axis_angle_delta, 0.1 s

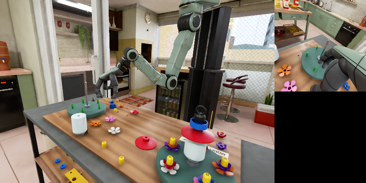R 638 83 121, 10 25 -96, 82 -57 -6, 70, tips 19 10 149, 30 103 150, 8 96 150, -14 48 79. Base. Camera 725 826 345, -33 -91 -26, -94 33 3

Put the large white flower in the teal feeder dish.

position: -0.5 4.9 -0.6; rotation: -0.52 0.85 -0.11 3.9; gripper: 5.3; thumb: 0.0 1.0 0.0; index: 0.0 -1.1 0.0; middle: 0.0 -0.7 0.0; ring: 0.1 0.0 -0.1
base: 0.0 0.0 0.0
